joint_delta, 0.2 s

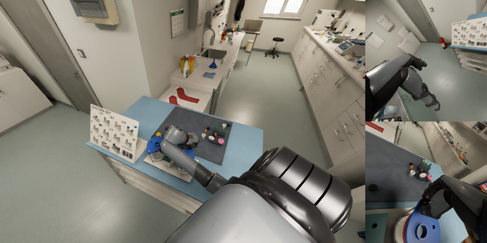R joints -1 12 -11 98 -25 -105 101, 441 -362 168, -1 0 -100, -10 -100 0, 24, tips 16 26 124, 25 67 125, 6 66 125, -14 43 56. L joints -24 71 65 127 90 -97 16, 371 482 600, 0 0 -100, -100 0 0, 96, tips 17 13 122, 29 -106 123, 6 -107 125, -18 -107 121. Torso joints 929. Base. Head -38 45. Camera 115 -50 826, 56 -44 -71, -62 -79 0

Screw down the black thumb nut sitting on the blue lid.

R499505508522502488483511t500492500i501509500m500508500r500499504 B500500500 E500500
